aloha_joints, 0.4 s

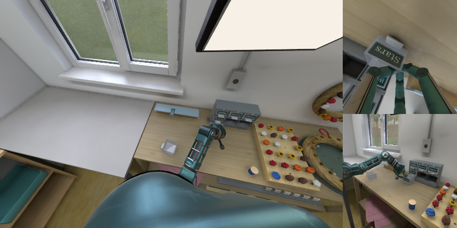R joints 50 13 100 -29 -68 -94, 403 -418 48, 55 -33 -77, 52 85 0, 0, tips 0 -10 153, 6 4 152, -6 3 152. Torso joints 644. Base. Camera 101 -25 732, 59 -21 -78, -33 -94 0
[0.878, 0.228, 1.753, -0.505, -1.180, -1.645, 0.00, 0.000, -0.010, 0.153, 0.006, 0.004, 0.152, -0.006, 0.003, 0.152, 0.644, 0.000, 0.000, 0.000]

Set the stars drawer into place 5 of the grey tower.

[0.977, 0.232, 1.815, -0.414, -1.174, -1.743, 0.16, 0.000, 0.014, 0.138, -0.020, -0.012, 0.130, 0.021, -0.012, 0.130, 0.644, 0.000, 0.000, 0.000]
